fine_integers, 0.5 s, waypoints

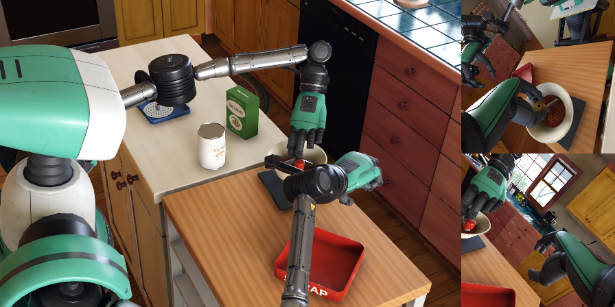R 627 -12 171, 44 18 -88, 76 45 47, 44, tips 15 17 124, 24 76 125, 6 76 125, -10 40 66, -21 39 60. L 593 209 115, 0 2 -100, 52 85 2, 16, tips 16 -30 124, 24 -60 125, 6 -61 125, -10 -41 60, -21 -40 54. Base. Camera 136 -771 922, 23 76 -61, 96 -29 0
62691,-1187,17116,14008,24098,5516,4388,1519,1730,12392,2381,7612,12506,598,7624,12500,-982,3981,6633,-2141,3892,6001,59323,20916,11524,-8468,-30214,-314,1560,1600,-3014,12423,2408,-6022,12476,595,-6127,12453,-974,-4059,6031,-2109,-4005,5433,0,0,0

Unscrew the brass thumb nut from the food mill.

62645,-1095,17135,14003,24098,5503,4410,1530,1712,12393,2379,7630,12508,595,7613,12541,-994,4014,6610,-2122,3893,6012,59291,20911,11341,7946,-30488,-284,57,1661,-4583,11900,2240,-5331,12247,615,-5385,12137,-976,-4114,5755,-2124,-4110,5160,0,-2,-4
